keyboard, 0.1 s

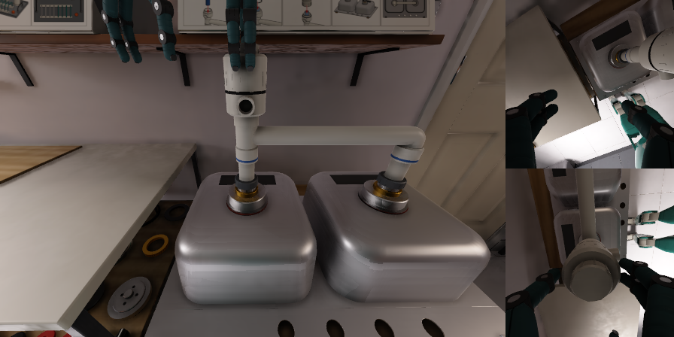R -14 -17 358, 0 100 -1, -2 -1 -100, 85, tips 0 -52 146, 12 50 147, -12 50 147. L -181 -31 353, 0 100 0, 87 0 -49, 93, tips 0 56 146, 12 -55 147, -12 -55 146. Base. Head 0 30. Camera 267, 0 50 87, 100 0 0

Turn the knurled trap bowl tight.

R> w1 q11 j1
